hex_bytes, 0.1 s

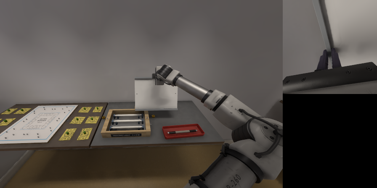R 110 268 638, -3 47 88, 1 88 -47, 12. Base. Camera 589, 0 54 84, 100 0 0

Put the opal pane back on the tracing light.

70985B7B27B780F7FBFF7800800800
